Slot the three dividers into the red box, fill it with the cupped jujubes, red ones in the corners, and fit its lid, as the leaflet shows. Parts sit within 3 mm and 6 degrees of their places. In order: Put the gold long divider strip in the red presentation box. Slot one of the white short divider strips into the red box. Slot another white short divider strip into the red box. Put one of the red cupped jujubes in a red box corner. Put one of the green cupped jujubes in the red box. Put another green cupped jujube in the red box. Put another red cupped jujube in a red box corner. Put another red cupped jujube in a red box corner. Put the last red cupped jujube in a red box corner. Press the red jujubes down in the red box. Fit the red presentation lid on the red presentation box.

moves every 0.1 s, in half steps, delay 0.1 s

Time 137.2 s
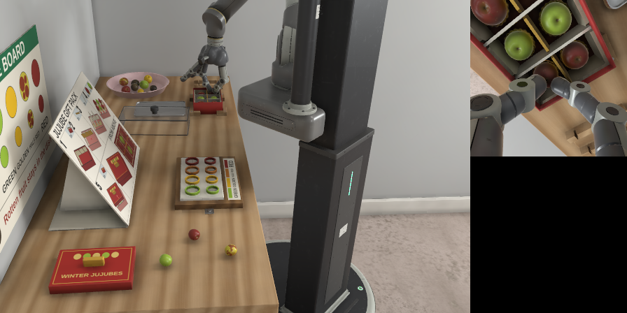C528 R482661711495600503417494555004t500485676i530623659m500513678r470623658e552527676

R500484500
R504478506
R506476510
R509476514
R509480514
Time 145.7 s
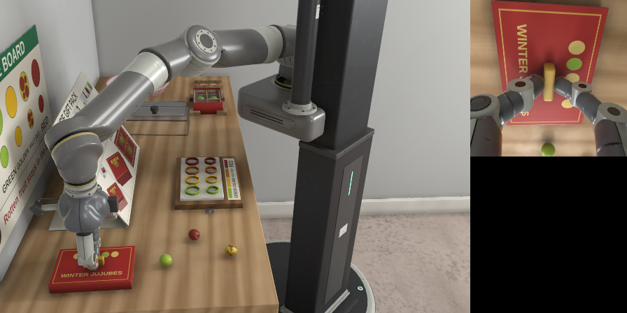C528 R426664459499600507490493599009t500483676i530622659m500515679r470622659e477574537

R500498500t500519491i500493506m500472485r500493505
R500488500i500492506m500473486r500492506
R500474500i500494504r500492506
R502456502i500495503r500492505
R502444502i500493504r500492505
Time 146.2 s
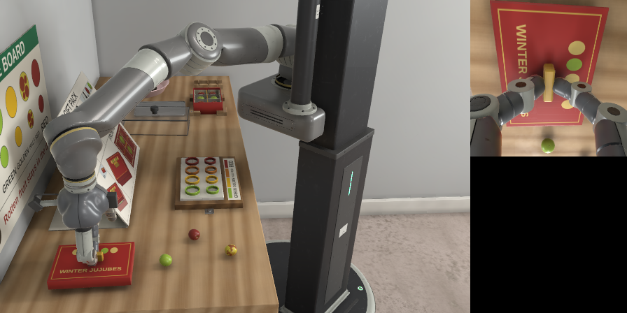C528 R426660459499600507490493599006t500484675i530611668m500513677r470612667e477573537

R500448500i500492505r500493504
R500462500i500492505r500492504
R500480502i500493504r500493504
Ri500496502r500494503
Rr500495502
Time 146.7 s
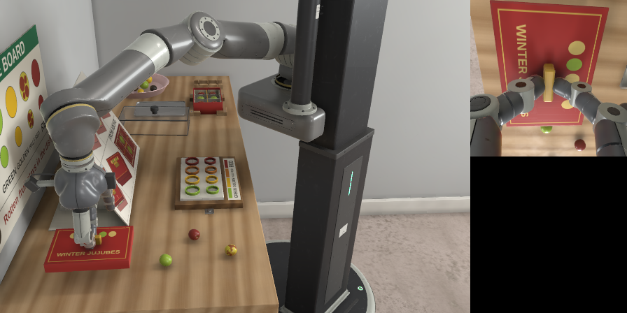C528 R426650459499600507490493599006t500484675i530601674m500513677r470600674e478567538

Ri500498501
R504498498i500498501r500497501
R516494493
R532488491
R550478494
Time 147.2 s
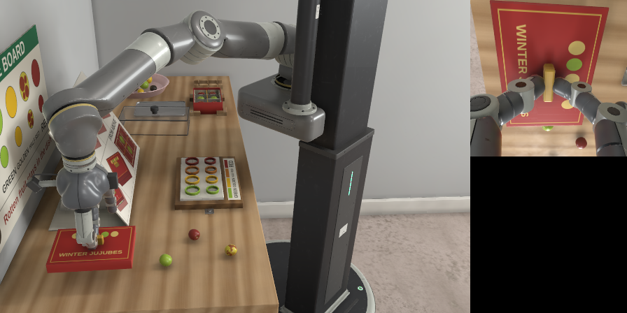C528 R429649458499600507490493599006t500484675i530598675m500513677r470595676e478566538

R560474497
R548478504
R530486507e497474520
R523488513
R529486521
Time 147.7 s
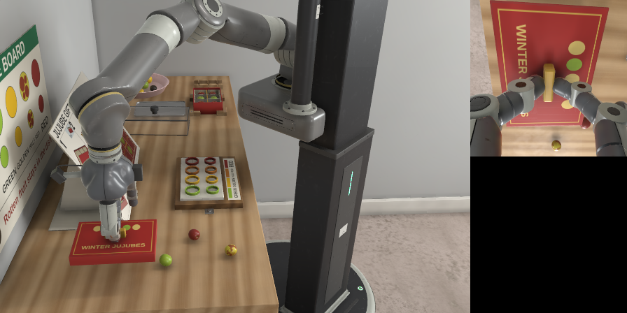C528 R441644459499600507490493599006t500484675i530598675m500513677r470595676e479554543

R540478542
R545474564
R540474586e492426584
R535478598500498498500
R527480603
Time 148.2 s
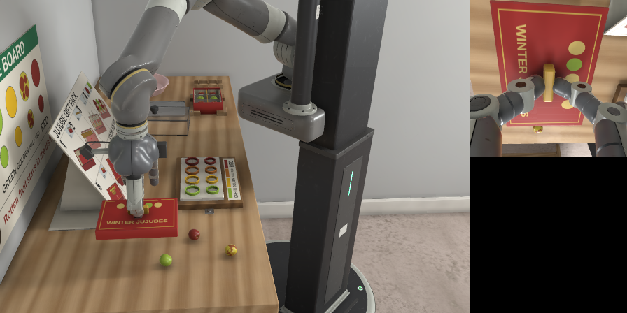C528 R451639475498600507490493599006t500484675i530598675m500513677r470595676e478539557

R521482603500496498500
R517486605502486498500
R513490608502476498500e514452585
R509490608502472498500e516458587
R507490608502470498500e524460583
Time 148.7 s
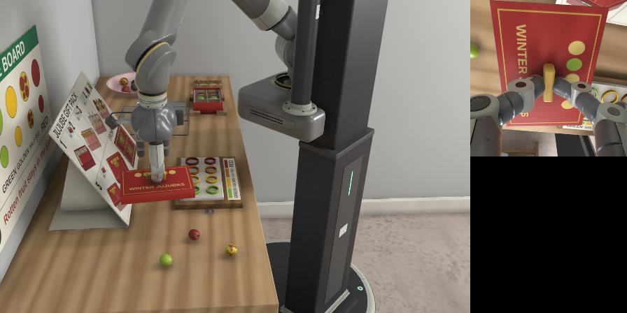C528 R456635504498600506477494597006t500484675i530598675m500513677r470595676e481522582

R507492606500470500500e532460581
R507494606500470500500
R505496608502470498500
R505496608502470498500
R505498604502472498500e547474570
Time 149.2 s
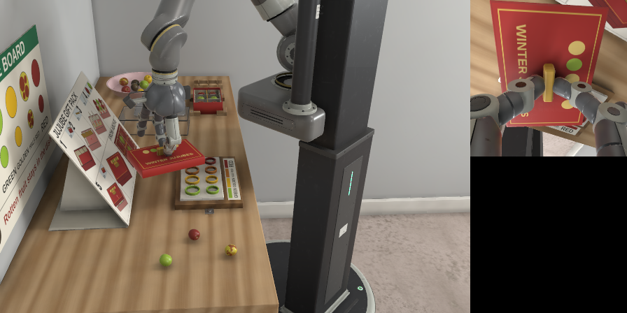C528 R458633533496600505450494586006t500484675i530598675m500513677r470595676e491511604

R505498604502472500500e555474557
R503498604500472500500e576462534
R505498604500472498500e591458510
R505500606502470498500e592462494
R503502608502470500500e585468482
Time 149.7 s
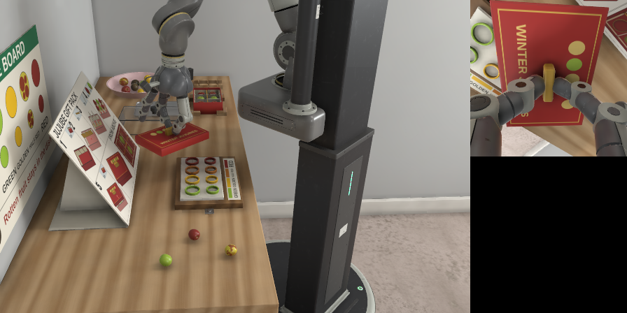C528 R460633562495600503428494569006t500484675i530598675m500513677r470595676e511501616

R503502608500470500500e577472474
R505502608500470498500e567480467
R505502606502470500500e551486472
R505502604502470500500e535492486
R507502606502470500500e522496501
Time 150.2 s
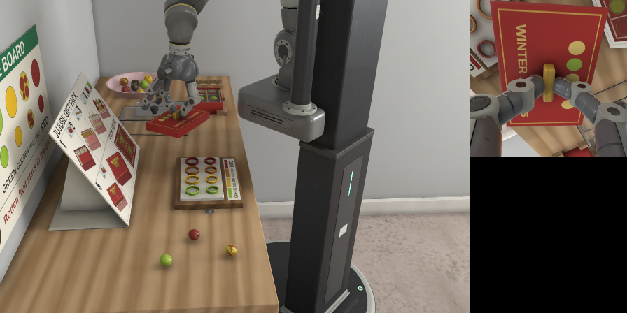C528 R461634592494600502411494546006t500484675i530598675m500513677r470595676e530494610

R507504608502470500500e515498511
R507506608502470498500e507500524
R507506606502468498500e506504534
R509506606502468500500
R511506608502470500500
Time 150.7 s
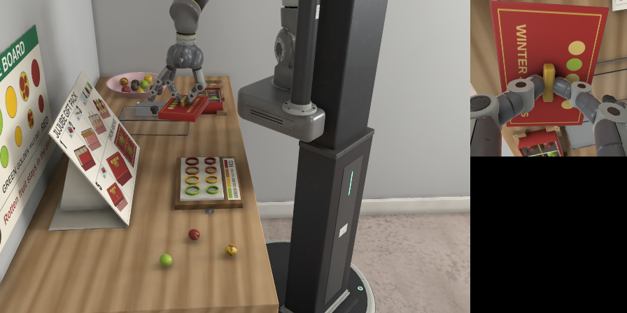C528 R463636621495600500402495518006t500484675i530598675m500513677r470595676e534494615

R511508608500472500500
R511510606502474500500
R515510605502480498500
R515510603502486498500
R515512605
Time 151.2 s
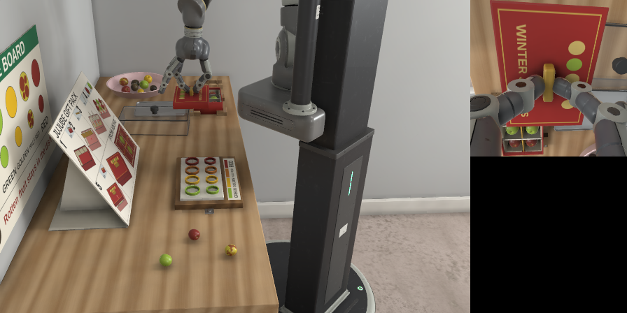C528 R467638651496600498400495495006t500484675i530598675m500513677r470595676e536498631

R517512605502498500500
R519512603
R519514603
R521516601e517528559
R523516601e519530557
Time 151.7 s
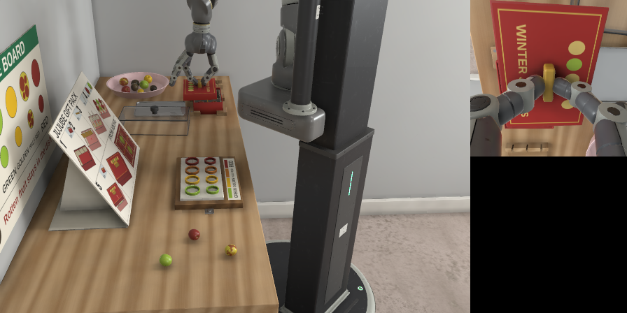C528 R472642680496600498400495493006t500484675i530598675m500513677r470595676e539504647

R524518589
R519522571
R508526542500500498500
R501530516500500496500
R498528502
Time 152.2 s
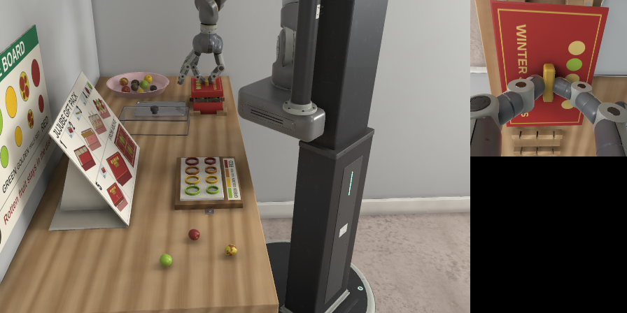C528 R477648699497600497400496493006t500484675i530598675m500513677r470595676e542513661

R498520498
R504510496
R506502496
R504500496500500502500
R504502496502500504500
